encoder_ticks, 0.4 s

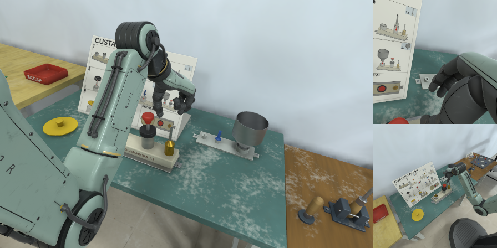R joints -5 8 128 -18 -102 33, 568 1 194, 8 12 -99, 82 -57 0, 46, tips 20 23 148, 31 88 150, 8 89 150, -13 48 79. Torso joints 662. Camera 56 -210 545, 78 23 -58, 36 -93 11
1994,2143,3504,1846,888,2428,46,20,23,148,31,88,150,8,89,150,-13,48,79,662

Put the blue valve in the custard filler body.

2023,2150,3409,1797,967,2608,46,20,23,148,31,87,150,8,88,150,-13,49,79,662
